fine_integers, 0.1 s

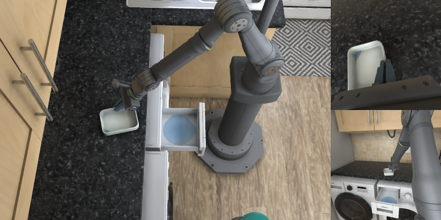R 226 -623 27, 16 -61 -78, -97 -25 0, 4. Camera 918 -422 1427, -44 0 -90, -2 100 1
22608,-62312,2685,20795,-16118,7349,361

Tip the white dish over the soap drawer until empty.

22606,-62318,2589,20821,-16117,7328,4363
